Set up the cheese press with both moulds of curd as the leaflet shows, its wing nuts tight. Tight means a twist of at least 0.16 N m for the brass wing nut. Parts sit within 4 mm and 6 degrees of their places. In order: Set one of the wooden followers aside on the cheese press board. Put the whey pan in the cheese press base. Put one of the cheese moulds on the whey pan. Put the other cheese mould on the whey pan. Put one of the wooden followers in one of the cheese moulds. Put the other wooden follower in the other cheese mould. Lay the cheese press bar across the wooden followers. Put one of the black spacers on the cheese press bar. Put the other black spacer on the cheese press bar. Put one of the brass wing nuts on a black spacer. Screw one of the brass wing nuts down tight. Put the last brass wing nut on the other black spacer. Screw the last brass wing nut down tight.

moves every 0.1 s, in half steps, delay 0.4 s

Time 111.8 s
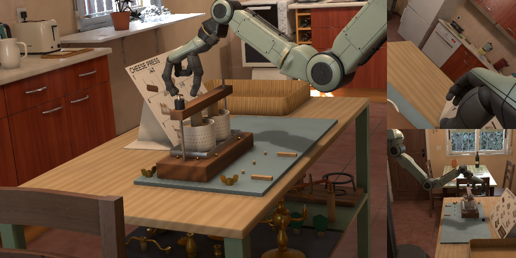C515 R483594710493599510406490532038t519528649i531585650m508585650r487548579e577575647

R533562583507484505500
R539570572505486503500
R542574559504488502500
R530570537501492502500
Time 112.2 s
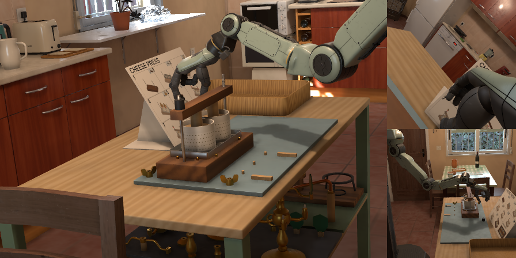C515 R487605731488598516403485520038t519528649i531585650m508585650r487548579e581572657

R517558517501496502500
R507534505
hold
hold
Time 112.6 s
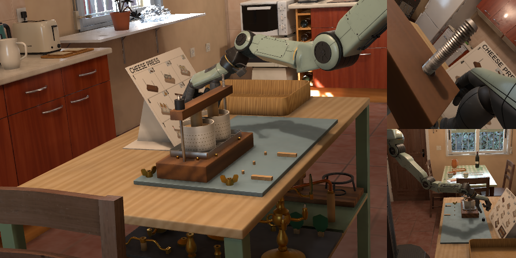C515 R496620746485597517402483510038t519528649i531585650m508585650r487548579e585566667

hold
R502520499500498500500
R500538497
R500542497499498498500
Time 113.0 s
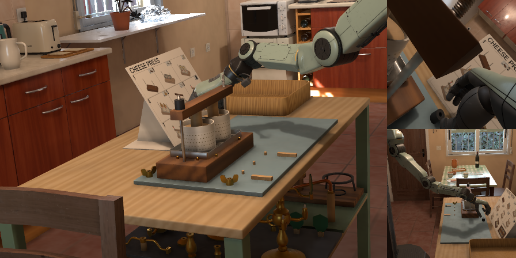C515 R497626747484597517402482509038t519528649i531585650m508585650r487548579e585564670

R500534500
R500520500
R500506500
hold
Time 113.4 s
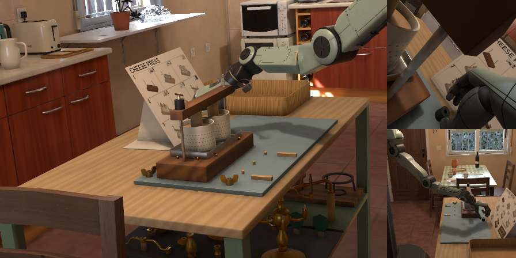C515 R497632747484597517402482508038t519528649i531585650m508585650r487548579e585563670

hold
Rt500502500i500498500m500498500
Rt500505500i500495500m500495500
Ri500495500m500495500
Rt500504500i500495500m500495500
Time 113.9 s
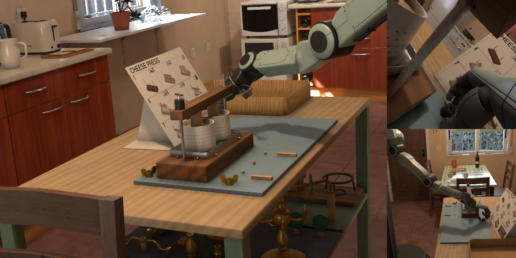C515 R497635747484597517402483507038t519528649i531585650m508585650r487548579e583559672

Rt500504500i500495500m500495500
Rt500504500i500495500m500495500
Rt500504500i500495500m500495500
Rt500504500i500495500m500495500
Rt500501500i500499500m500499500
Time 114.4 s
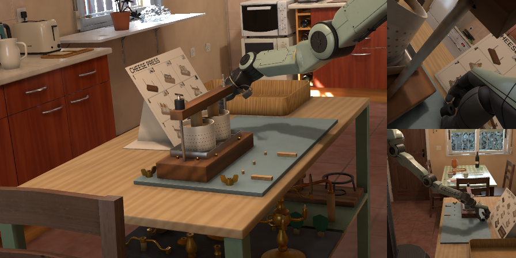C515 R497635747484597517402483507028t520532649i531580650m508580650r487548579e583559672

Rt500506498i500498499m500498498r500500499
Rt501511497i499495498m500496497r500500496
Rt501514496i499493498m500494497
Rr500500496
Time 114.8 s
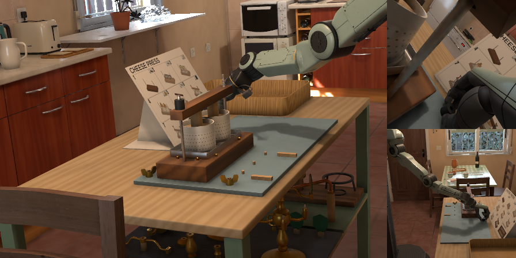C515 R497635747484597517402483507020t520535649i531574650m508574650r487548579e583559672

Rt501513496i499493498m500494498r500500497
Rr500500497
Rr500501497
hold
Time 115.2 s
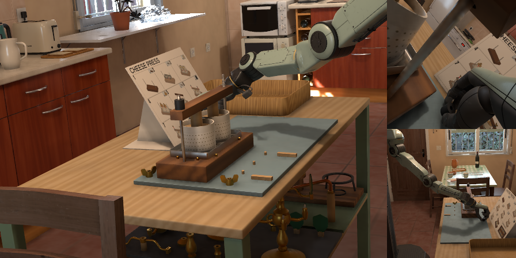C515 R497636747484597517402483507018t520537648i531574650m508574649r487548576e583559672

R500496500r500501497
R500480500
R502464499r500501497
R505448493
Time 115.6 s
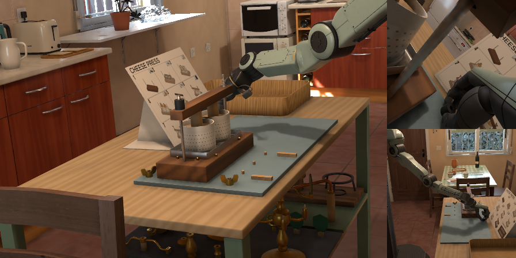C515 R497636747484597517402483507017t520537648i531574650m508573649r487549572e583559672

R508438488
R511432482r500501499
R514426477
R519422473
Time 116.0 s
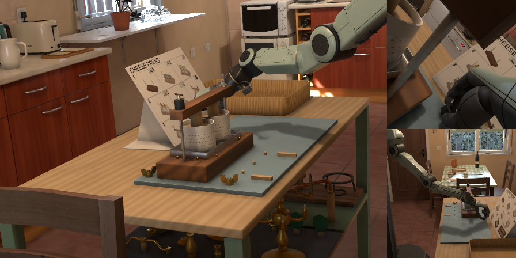C515 R497631747484597517402483507017t520537648i531574650m508573649r487550569e585562671

R520414469497498500500
R523406466
R525402465496500498500
R524402463
